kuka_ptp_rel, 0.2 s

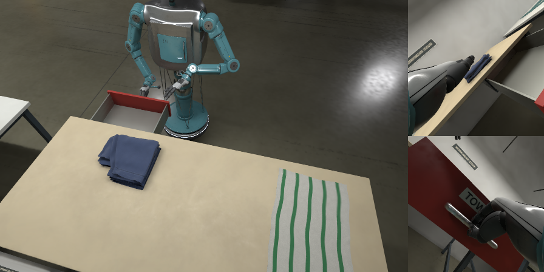R joints -6 30 -59 72 73 69 -37, 322 -221 697, 78 0 -62, 62 0 78, 2, tips 16 33 124, 22 50 125, 4 51 124. L joints 13 38 -54 128 156 54 -122, 413 90 889, 46 -16 -87, -82 29 -49, 30, tips 55 -104 74, 27 -144 97, 4 -153 102. Torso joints 339. Base. Camera 1451 549 1951, -59 -14 -80, -25 97 1

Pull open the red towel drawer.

R: PTP_REL {A1 -1.10, A2 0.06, A3 -0.12, A4 0.29, A5 -0.55, A6 0.91, A7 -0.03}
R: GRIP(0.0)
L: GRIP(29.4)
